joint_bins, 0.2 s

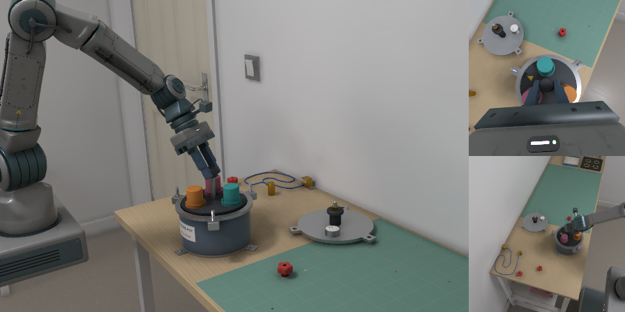R joints 73 18 58 124 117 -40 90, 468 -242 191, 24 -44 -87, -87 -49 0, 27. Torso joints 488. Camera -119 -1379 645, 48 82 -31, 86 -51 -5

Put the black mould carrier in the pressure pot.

118 136 118 132 111 132 145 39 128
